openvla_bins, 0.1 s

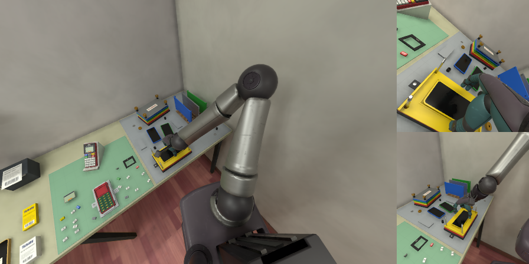R -160 100 770, 0 60 80, -62 -62 47, 78, tips 15 0 124, 24 94 126, 7 93 125, -10 40 66, -22 39 59. Base. Camera 1599, 0 -61 -80

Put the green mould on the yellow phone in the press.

128 128 128 128 128 128 208 128 128 128 128 128 128 128 128 128 128 128 128 128 128 128 128 128 128
